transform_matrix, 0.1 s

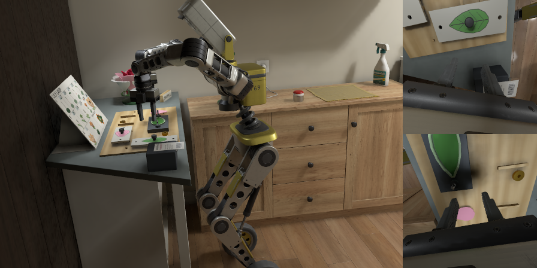R 376 -274 131, 0 0 -100, 100 -4 0, 46. L 418 133 152, -1 -2 -100, -85 53 0, 46. Base. Camera 534 1754 645, -19 -92 -34, -97 23 -7
right matrix: 0.042 0.999 0.002 0.376 0.999 -0.042 0.003 -0.274 0.003 0.002 -1.000 0.131; gripper: 0.046
left matrix: -0.526 -0.850 -0.010 0.418 -0.850 0.527 -0.019 0.133 0.021 -0.002 -1.000 0.152; gripper: 0.046
base: 0.000 0.000 0.000

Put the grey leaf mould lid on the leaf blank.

right matrix: 0.042 0.999 0.002 0.390 0.999 -0.042 -0.002 -0.327 -0.002 0.002 -1.000 0.131
left matrix: -0.346 -0.938 -0.014 0.405 -0.938 0.346 -0.030 0.093 0.033 0.002 -0.999 0.120
